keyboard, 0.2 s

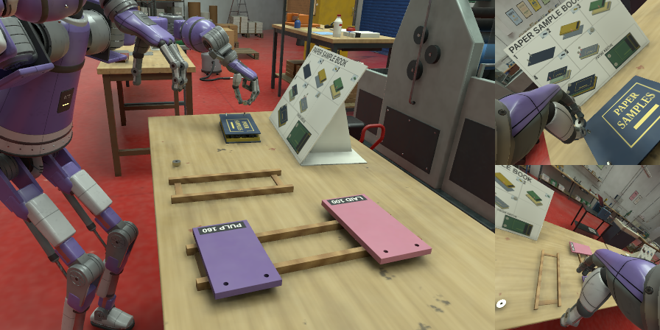R -178 167 785, 0 100 0, 96 0 -29, 85, tips 15 -3 124, 21 96 126, 4 98 125, -12 98 122. L 0 334 1295, -1 100 -1, -100 -1 5, 14, tips 15 -32 124, 23 -62 126, 6 -60 125, -11 -43 56. Base. Camera 419, 1 41 91, 100 -3 0

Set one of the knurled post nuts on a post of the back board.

R> x20 thumb 0 9 0 index 0 -8 0 middle 0 -8 0 ring 0 -8 0 L> a1 f3 q18 x14 thumb -1 1 0 index 1 -2 0 middle 0 -1 1
